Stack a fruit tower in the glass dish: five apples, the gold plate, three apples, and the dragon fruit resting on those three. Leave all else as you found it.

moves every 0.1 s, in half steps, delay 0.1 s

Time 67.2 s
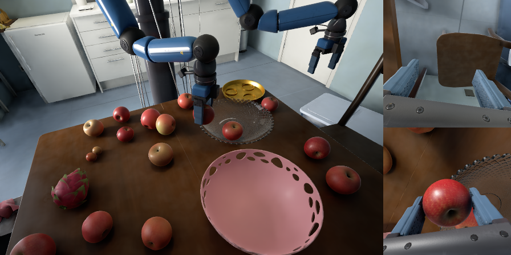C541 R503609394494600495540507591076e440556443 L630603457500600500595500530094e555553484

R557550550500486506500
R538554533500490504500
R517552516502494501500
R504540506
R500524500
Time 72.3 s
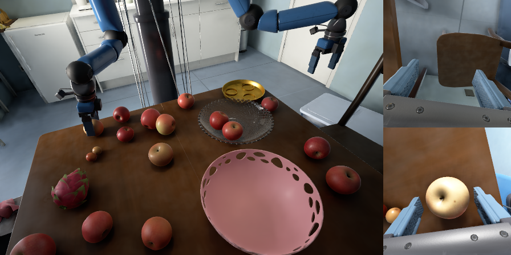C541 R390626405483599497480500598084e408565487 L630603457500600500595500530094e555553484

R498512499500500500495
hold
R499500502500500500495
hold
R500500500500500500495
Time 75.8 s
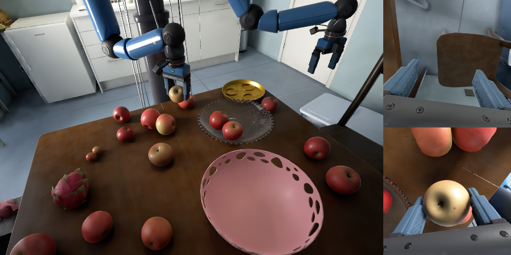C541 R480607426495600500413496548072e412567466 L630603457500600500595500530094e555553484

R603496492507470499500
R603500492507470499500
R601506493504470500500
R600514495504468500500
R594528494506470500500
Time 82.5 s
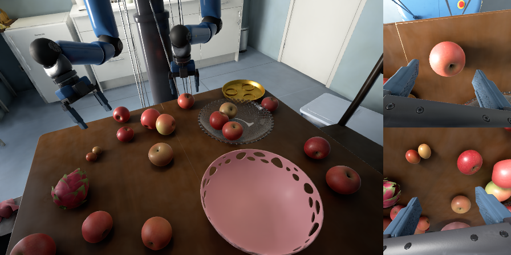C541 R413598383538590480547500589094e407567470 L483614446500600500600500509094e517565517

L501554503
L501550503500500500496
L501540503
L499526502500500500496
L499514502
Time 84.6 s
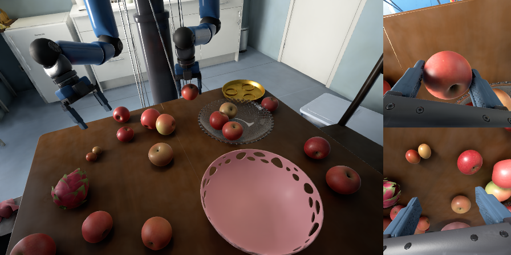C541 R413598383538590480546500589094e407567470 L488615442503600500600497502076e515566516

L548456459500512496500
R501500498 L571470441499520491500
L583480433498524488500
L586488430499526487500
L589492429497526486500
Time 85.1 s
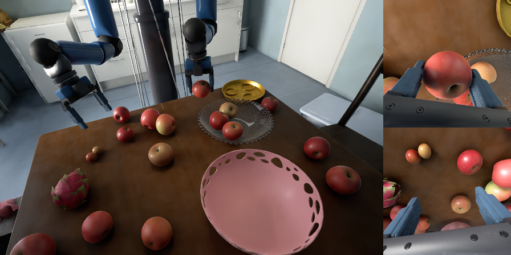C541 R413598383538590480547500589094e407567470 L503605430508600499599492488076e510567507

L590496427497526488500
L588500426497526488500
L586506426495526487500
L585514427494526489500
L583524431494528489500
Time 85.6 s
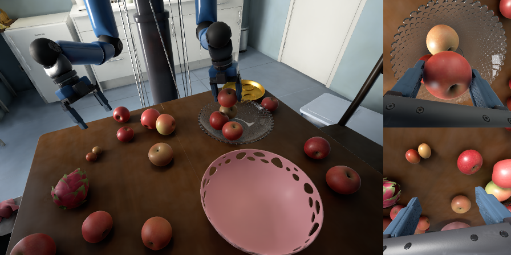C541 R413598383538590480546500589094e407567470 L527605410518598493591480464076e510566491

L575540436494526489500
L563556444494524489500
L542562461495520491500
L521562481495514496500
L508546492
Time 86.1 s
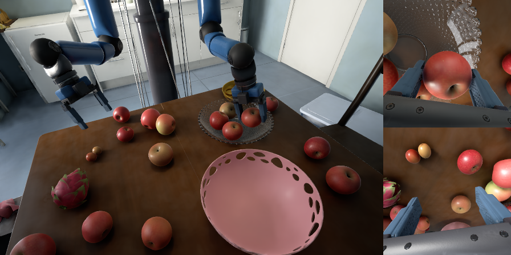C541 R413598383538590480546500589094e407567470 L546618394524596484579471446076e514565481

L501530498498502499500
hold
L499504502
L499504502500500500500
hold
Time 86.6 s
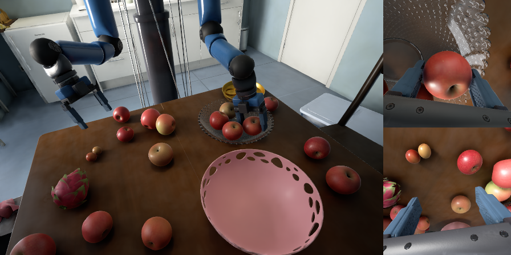C541 R413598383538590480546500589094e407567470 L547625393525595482577469444076e514565481

L500502500500500500518
hold
hold
hold
hold
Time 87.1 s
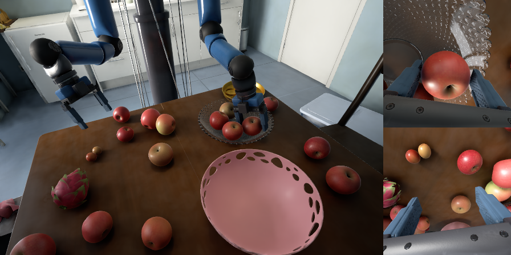C541 R413598383538590480546500589094e406567470 L547625393525595481577469444090e514565482

hold
L499496502
L496472505
L489446506
L476424505500498500500
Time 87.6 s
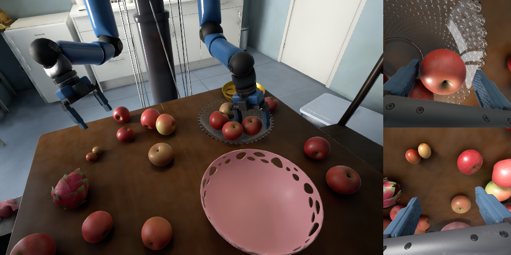C541 R413598383538590480546500589094e407567470 L546621393525595481577469444094e514565482

L464414504501496503500
L445418496501490507500
L430426490502486510500
L418442483502486512500
L408456476502484512500
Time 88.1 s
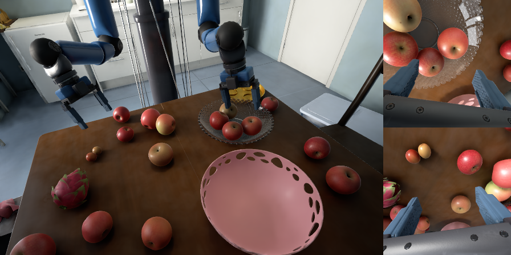C541 R413598383538590480546500589094e406567470 L532599393521596484582473450094e512564480

L403470472502484512500
L402480469499484513500
L400486469499484513500
L398490468499486513500
L399492466499486513500
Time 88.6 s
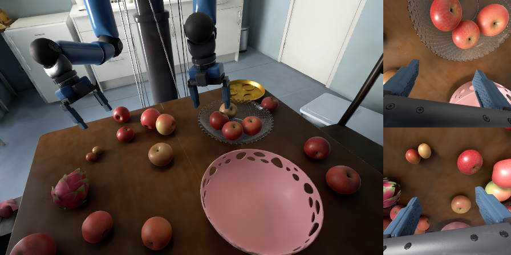C541 R413598383538590480547500589094e406567470 L505593385513598486592483464094e506561469

L402496465497484512500
L403502463497484512500
L402510465497486512500
L406522465495486511500
L413536463495486511500
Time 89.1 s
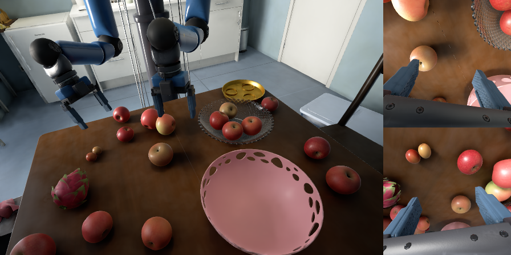C541 R413598383538591480547500589094e407567470 L477594375505599486597492478094e498556459

L433556467495488511500
L454572474495490511500
L477572482497492507500
L494560489498496504500
L500534496
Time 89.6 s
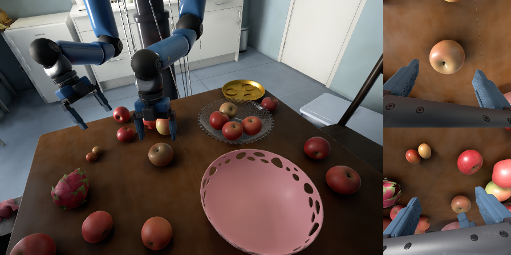C541 R413598383538590480547500589094e407567470 L463611368499599483599499488094e492551453

hold
hold
hold
hold
hold
L503500499
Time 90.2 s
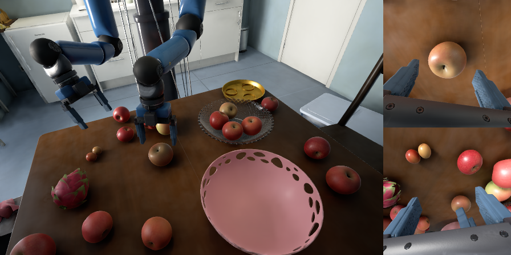C541 R413598383538590480546500589094e407567470 L464613367498599483599500488094e492551452

hold
hold
hold
L499522497500500500497
L499546493
L499554491
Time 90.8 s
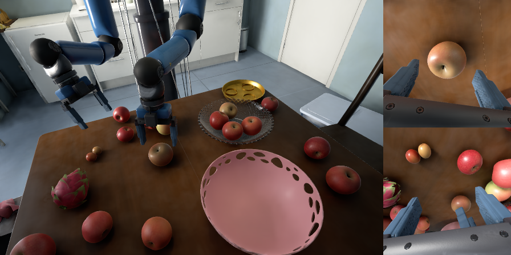C541 R413598383538590480546500589094e406567470 L464616367498599483599500488094e492551452

L498550490
L499538493
L500524496500500500497
hold
L500502500497500501497
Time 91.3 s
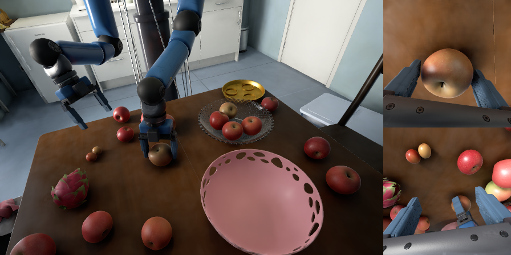C541 R413598383538590480546500589094e407567470 L463628365498599483599500488088e490547447

hold
L499500502500500500497
L500498500500500500495
L500498500500500500495
hold
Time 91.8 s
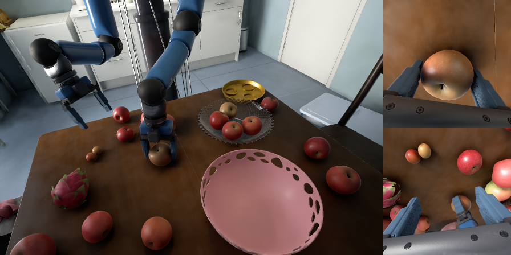C541 R413598383538590480546500589094e407567470 L463628365498598483599500488082e490547447

L502480501500500500495
L507456503501498498500
L526442515502494496500
L547436528500490496500
L539456525499490497500
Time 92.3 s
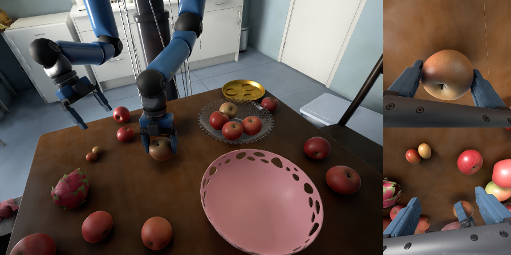C541 R413598383538590480546500589094e406567470 L466620366500599483600499490081e492550451

hold
hold
L499500497
hold
hold
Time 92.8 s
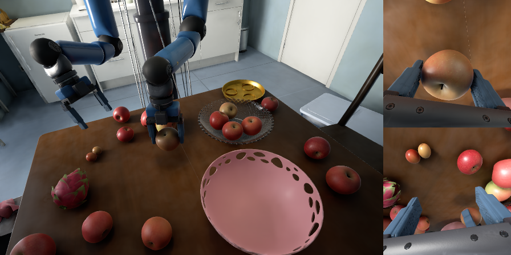C541 R413598383538590480546500589094e407567470 L471615369501598483600498495081e495553456

L508466512501498498500
L520438524499496497500
L545440537500490496500
L571454548501482492500
L590472555502478490500
